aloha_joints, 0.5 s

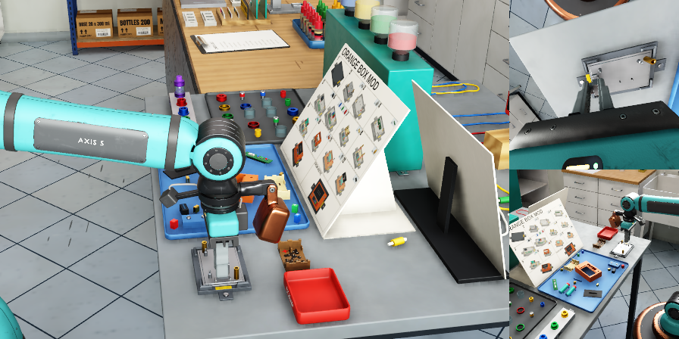R joints 6 -22 120 0 81 -8, 431 -36 47, 0 0 -100, -4 100 0, 15. Camera 354 -1066 756, 11 89 -45, 99 -12 1
[0.097, -0.380, 2.103, 0.000, 1.416, -0.141, 0.13]

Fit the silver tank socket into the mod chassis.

[0.097, -0.380, 2.130, 0.000, 1.389, -0.140, 0.00]
